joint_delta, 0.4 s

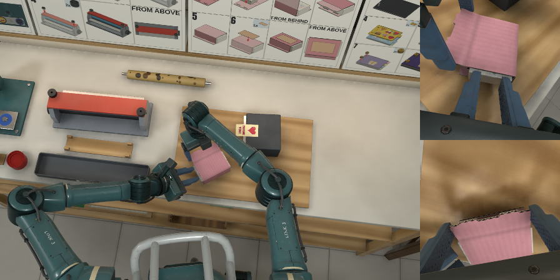R joints 78 -3 -85 46 -100 97 19, 528 -3 51, -17 -10 -98, 50 -87 0, 95. L joints 80 45 -111 116 -146 23 45, 443 29 50, 39 -67 -63, -86 -51 1, 24. Torso joints 391. Base. Camera 46 -39 1496, 34 1 -94, 4 -100 0

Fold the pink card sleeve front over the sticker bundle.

R499501499503498498501495 L438485584474509497460492 B500500500
